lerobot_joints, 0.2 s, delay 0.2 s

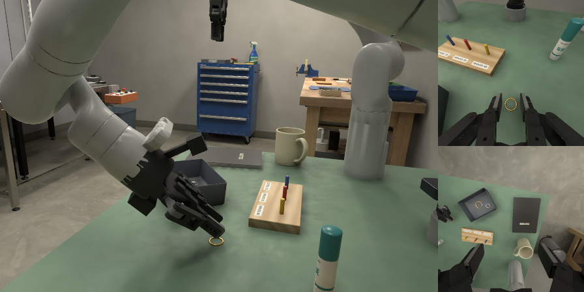R joints -46 31 -82 87 30 88 145, 451 -303 338, 0 0 -100, 0 -100 0, 85. L joints 11 72 -27 59 -3 92 142, 423 51 43, -74 -13 -66, -17 99 0, 31. Camera 372 518 301, 8 -96 -28, -100 -9 3
{"right_j1.pos": -46.3, "right_j2.pos": 30.5, "right_j3.pos": -81.6, "right_j4.pos": 86.8, "right_j5.pos": 30.2, "right_j6.pos": 88.5, "right_j7.pos": 145.0, "right_grip.pos": 100, "left_j1.pos": 11.1, "left_j2.pos": 71.8, "left_j3.pos": -26.7, "left_j4.pos": 58.9, "left_j5.pos": -3.4, "left_j6.pos": 92.3, "left_j7.pos": 141.6, "left_grip.pos": 36}

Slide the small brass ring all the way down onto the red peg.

{"right_j1.pos": -46.4, "right_j2.pos": 30.5, "right_j3.pos": -81.7, "right_j4.pos": 86.8, "right_j5.pos": 30.2, "right_j6.pos": 88.5, "right_j7.pos": 145.1, "right_grip.pos": 100, "left_j1.pos": 11.2, "left_j2.pos": 73.0, "left_j3.pos": -26.6, "left_j4.pos": 59.1, "left_j5.pos": -3.0, "left_j6.pos": 90.9, "left_j7.pos": 142.1, "left_grip.pos": 36}
